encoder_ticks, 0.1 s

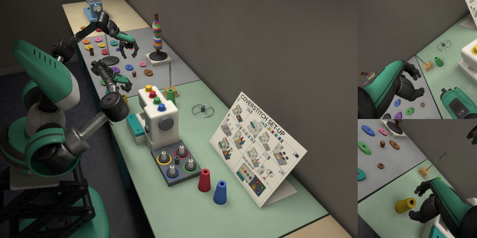R joints 131 -10 -89 83 73 -82 80, 484 229 130, 0 0 -100, 96 26 0, 50, tips 15 14 124, 24 79 125, 7 79 125, -10 40 66, -21 39 60. L joints 145 59 -83 97 89 -96 38, 559 264 315, -1 0 -100, -100 0 1, 29, tips 15 -25 124, 23 -68 125, 7 -68 125, -10 -40 66, -21 -39 60. Torso joints 87. Base. Camera 231 -1095 1008, 32 71 -63, 91 -41 0
3535,1937,1034,2994,2881,1110,2961,50,15,14,124,24,79,125,7,79,125,-10,40,66,-21,39,60,3700,2719,1109,3152,3065,960,2479,29,15,-25,124,23,-68,125,7,-68,125,-10,-40,66,-21,-39,60,87,0,0,2048

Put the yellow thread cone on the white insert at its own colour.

3511,1934,1011,3002,2856,1127,2979,49,15,14,124,24,79,125,7,79,125,-10,40,66,-21,39,60,3700,2719,1109,3153,3065,960,2479,29,15,-25,124,23,-69,125,7,-68,125,-10,-39,66,-21,-39,60,87,0,0,2048
